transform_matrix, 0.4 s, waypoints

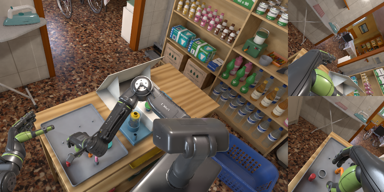R 469 64 137, 17 11 -98, 98 -15 16, 43, tips 15 18 124, 24 76 125, 6 76 125, -10 40 66, -21 39 59. L 483 163 432, 7 -100 0, -97 -7 25, 96, tips 15 12 123, 21 -106 124, 4 -106 125, -13 -107 122, -28 -104 102. Base. Camera -7 330 1060, 38 -60 -71, -75 -65 15
right matrix: 0.125 0.977 0.171 0.469 0.984 -0.145 0.107 0.064 0.129 0.155 -0.979 0.137; gripper: 0.043; thumb: 0.015 0.018 0.124; index: 0.024 0.076 0.125; middle: 0.006 0.076 0.125; ring: -0.010 0.040 0.066; little: -0.021 0.039 0.059
left matrix: 0.250 -0.966 0.074 0.483 0.018 -0.071 -0.997 0.163 0.968 0.250 -0.001 0.432; gripper: 0.096; thumb: 0.015 0.012 0.123; index: 0.021 -0.106 0.124; middle: 0.004 -0.106 0.125; ring: -0.013 -0.107 0.122; little: -0.028 -0.104 0.102
base: 0.000 0.000 0.000

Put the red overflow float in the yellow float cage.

right matrix: 0.034 0.999 0.027 0.479 0.999 -0.034 -0.001 0.101 0.000 0.027 -1.000 0.075; thumb: 0.015 0.017 0.124
left matrix: 0.249 -0.966 0.073 0.483 0.017 -0.072 -0.997 0.163 0.968 0.249 -0.002 0.432
